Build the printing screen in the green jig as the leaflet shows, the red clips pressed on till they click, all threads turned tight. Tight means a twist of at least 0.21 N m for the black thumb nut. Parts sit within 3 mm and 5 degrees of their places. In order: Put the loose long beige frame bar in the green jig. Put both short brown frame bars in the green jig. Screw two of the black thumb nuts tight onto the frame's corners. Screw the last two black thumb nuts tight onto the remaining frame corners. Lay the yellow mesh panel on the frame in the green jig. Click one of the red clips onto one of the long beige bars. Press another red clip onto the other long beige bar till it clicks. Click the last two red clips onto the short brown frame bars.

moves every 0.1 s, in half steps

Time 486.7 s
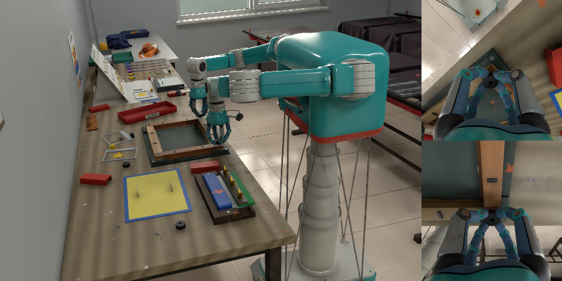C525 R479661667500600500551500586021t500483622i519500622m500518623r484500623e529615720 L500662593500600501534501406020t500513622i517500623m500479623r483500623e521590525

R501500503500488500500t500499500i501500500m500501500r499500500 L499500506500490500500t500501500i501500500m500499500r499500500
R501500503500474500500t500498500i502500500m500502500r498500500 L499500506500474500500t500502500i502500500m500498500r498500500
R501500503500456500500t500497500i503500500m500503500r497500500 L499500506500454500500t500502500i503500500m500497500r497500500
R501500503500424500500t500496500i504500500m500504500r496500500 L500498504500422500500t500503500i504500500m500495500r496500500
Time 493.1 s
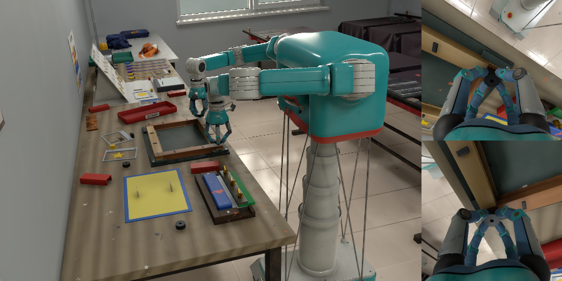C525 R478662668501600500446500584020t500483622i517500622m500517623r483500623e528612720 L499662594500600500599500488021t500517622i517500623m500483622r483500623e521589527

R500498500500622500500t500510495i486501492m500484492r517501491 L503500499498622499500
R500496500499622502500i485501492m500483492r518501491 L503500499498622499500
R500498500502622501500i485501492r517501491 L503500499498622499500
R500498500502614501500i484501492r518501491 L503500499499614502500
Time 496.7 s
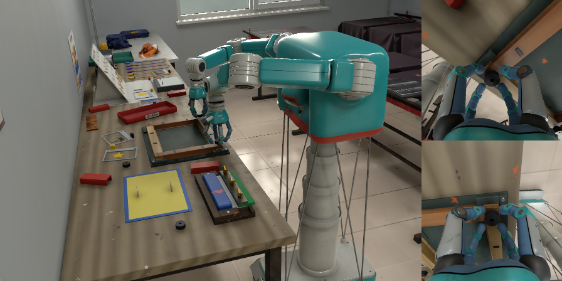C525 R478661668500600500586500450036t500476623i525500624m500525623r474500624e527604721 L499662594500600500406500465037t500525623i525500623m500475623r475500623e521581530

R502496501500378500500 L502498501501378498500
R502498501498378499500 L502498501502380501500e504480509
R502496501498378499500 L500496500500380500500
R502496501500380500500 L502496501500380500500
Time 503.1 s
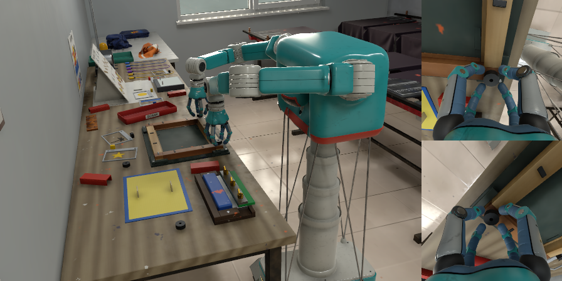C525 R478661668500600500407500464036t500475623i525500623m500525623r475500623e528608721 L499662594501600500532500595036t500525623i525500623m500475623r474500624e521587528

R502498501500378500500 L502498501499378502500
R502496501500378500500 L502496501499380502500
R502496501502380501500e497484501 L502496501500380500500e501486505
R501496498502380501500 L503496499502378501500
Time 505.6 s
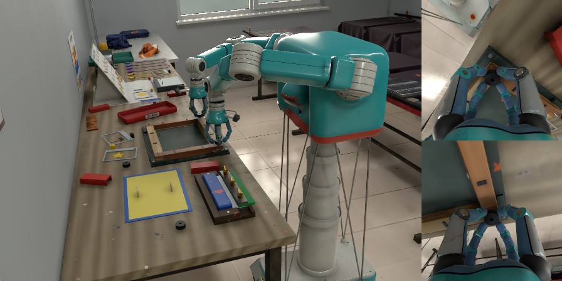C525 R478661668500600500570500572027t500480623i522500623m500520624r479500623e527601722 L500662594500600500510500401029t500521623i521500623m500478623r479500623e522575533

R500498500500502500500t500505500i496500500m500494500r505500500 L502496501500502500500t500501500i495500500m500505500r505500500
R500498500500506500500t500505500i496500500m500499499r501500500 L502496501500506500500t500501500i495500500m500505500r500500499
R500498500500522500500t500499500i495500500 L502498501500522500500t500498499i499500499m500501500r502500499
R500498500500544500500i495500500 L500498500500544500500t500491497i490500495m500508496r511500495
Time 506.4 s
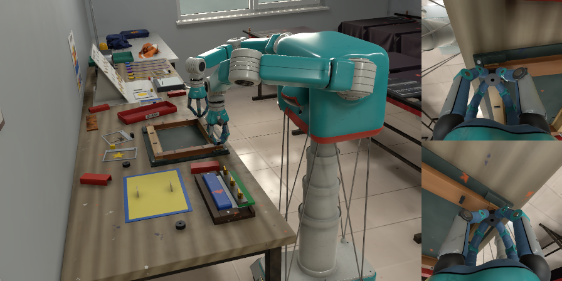C525 R478661668500600500600500503020t500484623i516500623m500518624r482500623e527603722 L500662594500600499438499421021t500519623i517500623m500484622r482500623e522578532

R501498498500620500500t500515492i480500488m500476486r522500487 L502498501500620500500t500487494i482500491m500515492r518500491
R501498498500620500500t500516491i479500487m500475485r523500486 L502498501498620499500t500485492i480500489m500517490r520500489
R501498498500620500500m500475486r523500487 L502498504498620499500t500484492i478500488m500519489r522500488
R501498498500620500500 L502498504500620500500
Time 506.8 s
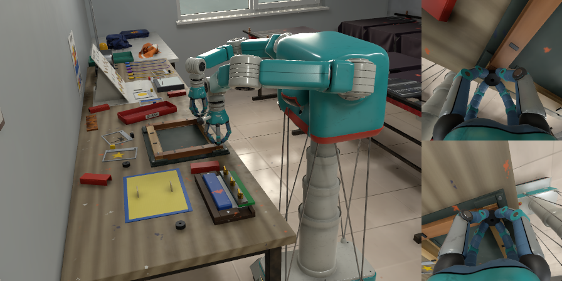C525 R478661668500600500556500417020t500485623i516500623m500518623r483500623e527604722 L500662594500600499400500510021t500518623i517500623m500484622r482500623e521582530

R499498497500620500500 L502498504500620500500t500484492r522500488
R499498497499618502500 L502498504500620500500
R499498497499618502500 L502498504500620500500
R499498497500620500500 L502498504500620500500
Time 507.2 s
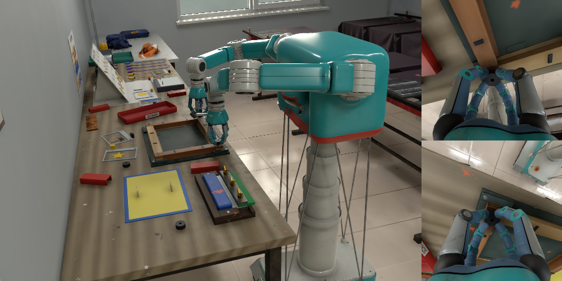C525 R478661668500600500483500402020t500485623i516500622m500518623r483500623e528605722 L499662594500600500436500577021t500518623i517500623m500484622r482500623e521584528

R498498499500620500500 L502498504500620500500
R498498499499620502500 L505498503498620499500
R498498499499620502500 L505498503497620501500
R497498498499620502500e498504496 L505498503498620499500
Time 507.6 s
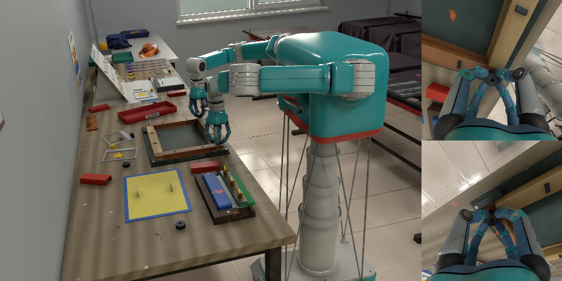C525 R479661668500600500408500461020t500484623i516500622m500518623r483500623e528608721 L499662594499600500530501596020t500518623i517500623m500484622r482500623e521586528

R496498500500620500500i480500488m501476486 L505498503498620499500
R497498501500620500500 L505500503498620499500
R497498501501620503500 L506500501498620499500
R497498501501618503500i480500489m501476486 L504498500498620499500
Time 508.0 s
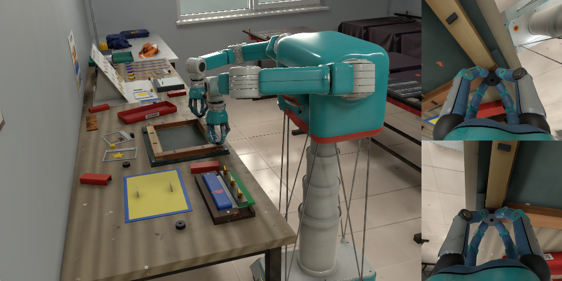C525 R479661668500600500407500537020t500484623i516500622m500518623r483500623e528609721 L499662594499600500588501548020t500518623i516500623m500484622r482500623e521588528

R497498501500620500500m501476486 L504500500498620499500
R498498503500620500500m501476486 L504500500498620499500
R498498503502620501500m501476486 L505500499498620499500
R499498502502620501500m502476486 L505500499498620499500
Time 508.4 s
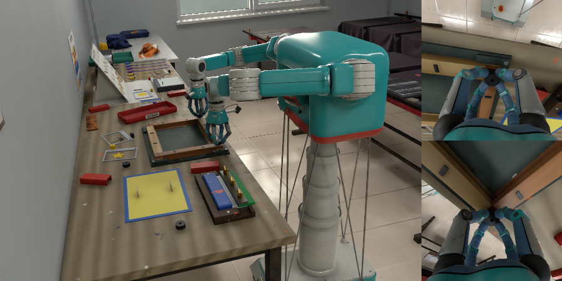C525 R478661668501600500480500598020t500484623i516500622m500518623r482500623e528612720 L499662594500600500588500452020t500518623i516500623m500484622r482500623e521589527

R499498502499622502500i481500489m502475486 L503500499497620501500i479499488m501519490r522499488
R501498503499614502500m502475486e503508499 L503500499497612501500i479499488m501519490r523499488
R501498503502572501500m502475486 L503500499498572499500i479499488m501519489r522499487
R499498502502528501500m502475486 L503500499500528500500i480499488m501519489r523499487
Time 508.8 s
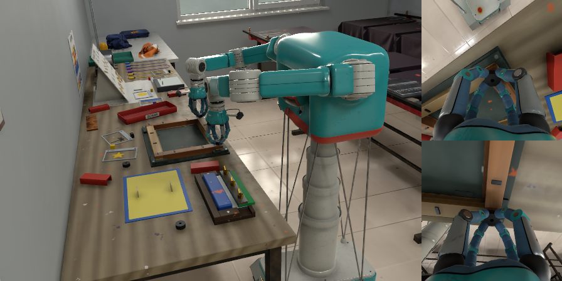C525 R478661668500600500542500591020t500484623i516500622m500518623r482500623e529614720 L499662594500600500542500409020t500518623i516500622m500484622r482500623e521590527

Rm502475486 Li480499488m501519489r523499487
Rm502475486 Li480498488m501519489r523498487
Rt500513493i485500493m502481490r518500491 Lt500488494i485499492m501515492r518499491
Rt500504498i495500498m501493497r507500497 Lt500496498i495500498m500505498r506500498
R499500502t500499500i501500500m500501500r499500500 Lt500501500i501500500m500499500r499500500
R499498502t500498500i502500500m500502500r498500500 L503498499t500502500i502500500m500498500r498500500
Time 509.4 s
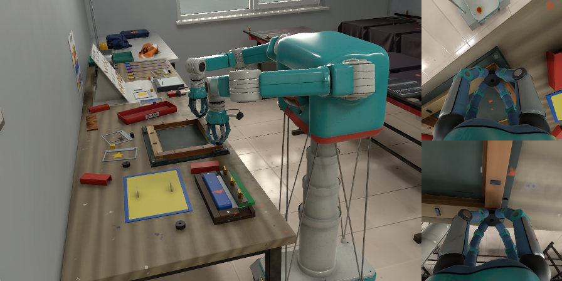C525 R478661668500600500542500591022t500483623i517500623m500519623r481500624e529614720 L500662594499600500542500409022t500518623i517500623m500483622r482500623e521590527

R502492501t500497500i503500500m500503500r497500500 L502492501t500503500i503500500m500497500r497500500
R502478501t500496500i504500500m500504500r497500500 L500474500t500504500i504500500m500497500r496500500
R500464500500498500500t500487499i512500500m500511499r489500499 L500454500500496500500t500512500i513500500m500488500r488500500
R501450498500478500500i512500500m500511499r489500499 L501436498500470500500
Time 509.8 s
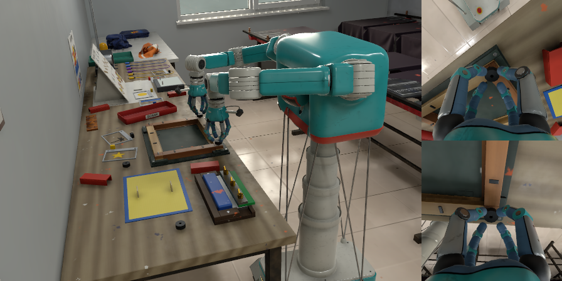C525 R478657668500600500543500590033t500477623i522500623m500524623r476500624e528613720 L500657594499600500542500409033t500524623i522500623m500478623r476500623e521587526

R502440497500456500500t500491500m500509500 L501426491500438500500r492500500
R498436492500436500500i506500500r496500500 L495424472502416501500t500503500i505500500
R491440483500424500500e477456491 L490432453502406501500e507450453
R483448469500420500500e467458481 L486452432501402498500m500499500e508458442
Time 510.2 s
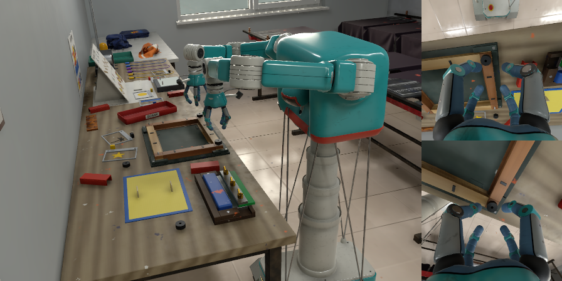C525 R477645666500600500501500600051t500468623i532500623m500532623r468500623e525605719 L498643589499600500584501445049t500532623i531500623m500469623r468500623e522577520

R478458462500418500500e461462471 L482472420501400498500
R474472453501418498500e460476465 L480488415500400500500
R472480449500420500500 L481494413500400500500
R470488448500420500500e458494453 L483498414502400501500
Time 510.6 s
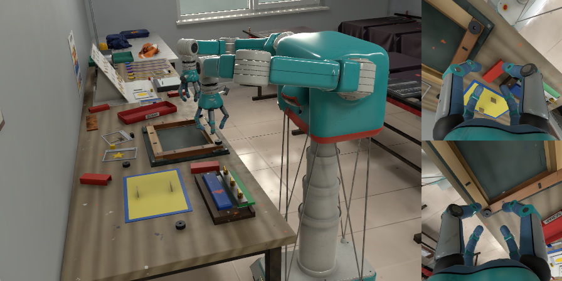C525 R471639656500600500444500583051t500468623i532500623m500532623r468500623e516600712 L494639571500600500599500517050t500532623i532500623m500468623r468500623e524572506

R470494448500418500500e462484455 L483498414502400501500
R469498445500418500500e466490455 L483498414500400500500
R471498446500418500500e466498450 L481498413500400500500
R470498448500418500500 L481496413500400500500
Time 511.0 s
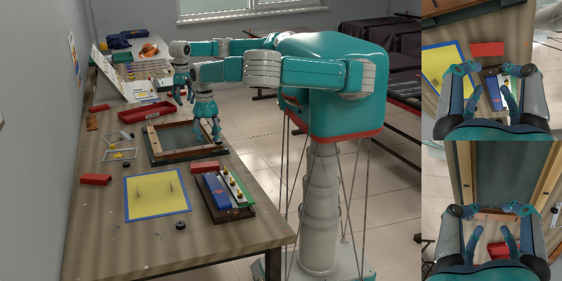C525 R465638646500600500409500543051t500468623i532500623m500532623r468500623e508598701 L490639554500600500568500573050t500532623i532500623m500468623r468500623e529570493

R468496447499418502500 L484498412500400500500
R469496445499418502500 L483496414502400501500e527486458
R471498446500418500500 L483498414502400501500
R471498446500418500500 L481496413500402500500
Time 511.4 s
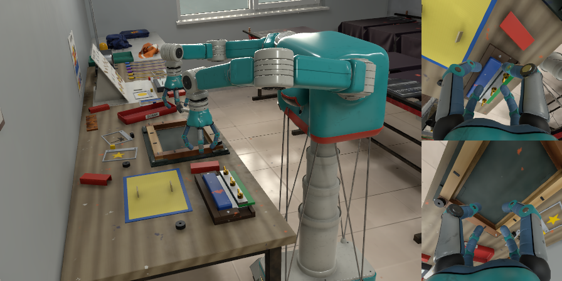C525 R457638633500600500403500475051t500468623i532500623m500532623r468500623e502598689 L485639533499600500490499599050t500532623i532500623m500468623r468500623e535568483

R470498448500420500500 L483498414500404500500
R474496453499428502500 L484496424500412500500
R479496460499438502500 L487496435500424500500
R484498472500454500500 L492496454499446502500
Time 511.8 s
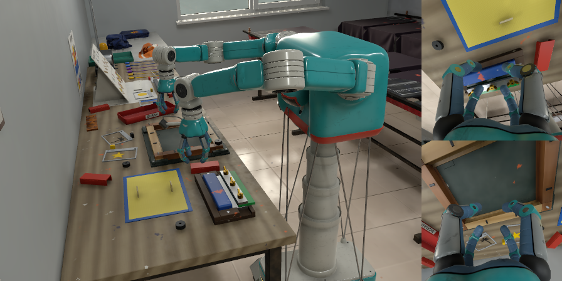C525 R451638623500600500429500429051t500468623i532500623m500532623r468500623e498596677 L481639516500600500431500573050t500532623i532500623m500468623r468500623e540568477

R489498482500470500500 L496498470499464502500
R496496491500486500500 L497498485500482500500
L500496496
L502496501500500500500
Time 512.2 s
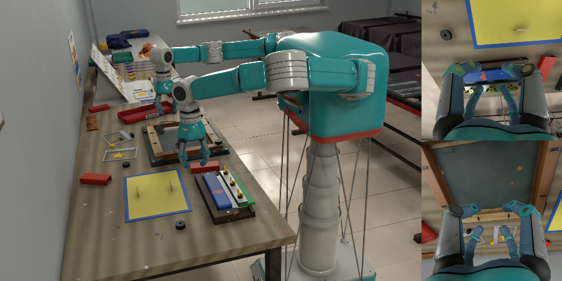C525 R450638620500600500440500420051t500468623i532500623m500532623r468500623e497596674 L480639512500600500420500560050t500532623i532500623m500468623r468500623e541568475

hold
B501500501
B509500509
R502498501 B523501524
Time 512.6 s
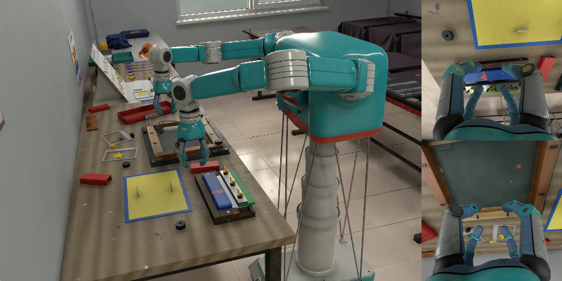C525 R449638619500600500440500420051t500468623i532500623m500532623r468500623e495596673 L480639512499600500420499560050t500532623i532500623m500468623r468500623e540568475

R497502498500498500500 B537502540
R494502494 L497504493 B547502551
R498498496 B553504556
B552505551
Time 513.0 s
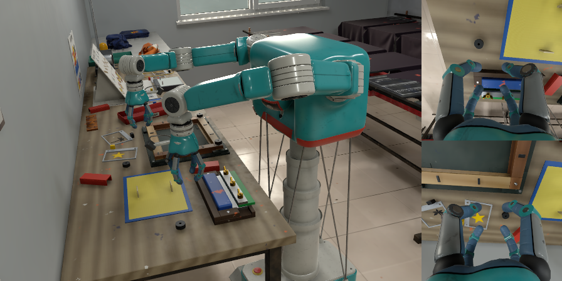C525 R424638586500600500457500410051t500468623i532500623m500532623r468500623e465596652 L475639486500600500410500544050t500532623i532500623m500468623r468500623e541568463

B547507536
R501498501 B536508517
R504496507 L501492507 B521509498
hold
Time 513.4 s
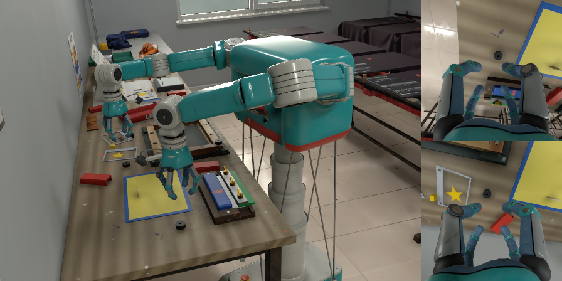C525 R412639570500600501464501407051t500468623i532500623m500532623r468500623e444596634 L470640474500600501407500537050t500532623i532500623m500468623r468500623e541568455

hold
L504496501
hold
hold
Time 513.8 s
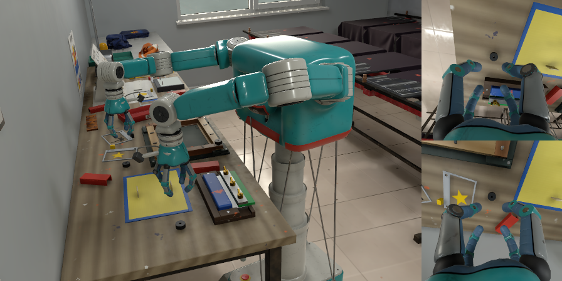C525 R413638573500600500462500407051t500468623i532500623m500532623r468500623e445596637 L469639476500600500408500538050t500532623i532500623m500468623r468500623e537568456

hold
hold
hold
hold
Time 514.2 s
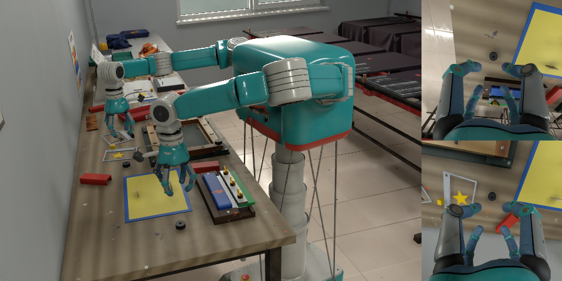C525 R413638573500600500462500407051t500468623i532500623m500532623r468500623e445596637 L469639476500600500408500538050t500532623i532500623m500468623r468500623e537568456

hold
R503504500500486500500 L503504500500484500500 B500500500
R503512500500468500500 L503514500500466500500
R501524501500448500500 L501524501500448500500
